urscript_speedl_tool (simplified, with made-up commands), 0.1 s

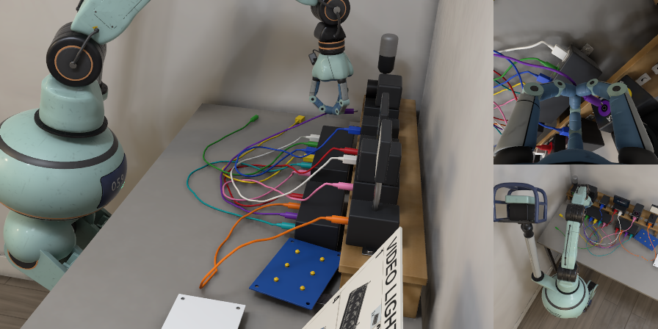R 228 545 1373, 13 99 -4, 99 -13 -10, 0, tips 0 -7 134, 7 4 134, -6 2 133. Base. Camera 652, 1 45 89, 100 -3 0

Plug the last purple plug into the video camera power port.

speedl(in_tool([-0.010, 0.032, 0.014, 0.03, 0.00, 0.06]), a=5)
rq_move(235)
set_thumb([0.000, 0.000, 0.000])
set_index([0.000, 0.000, 0.000])
set_middle([0.000, 0.000, 0.000])
set_base([0.000, 0.000, 0.00])
